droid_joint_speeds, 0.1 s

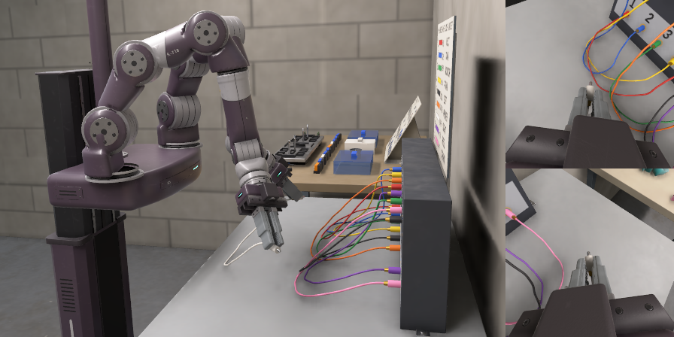R joints -15 28 29 114 81 -44 -30, 439 -243 132, 39 -60 -70, -68 -70 23, 12. L joints -34 27 29 119 82 -44 -6, 406 143 126, 50 49 -71, 70 -71 0, 12. Torso joints 780. Base. Camera 692 -1244 510, -27 94 -21, 96 27 -3

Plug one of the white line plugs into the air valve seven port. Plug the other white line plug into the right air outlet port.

[0.35, -0.10, -0.20, -0.04, -0.54, 0.28, -0.65, 1.00, -0.15, 0.12, -0.35, -0.27, 0.07, 0.07, -0.71, 1.00, 0.001, 0.000, 0.000, 0.00]
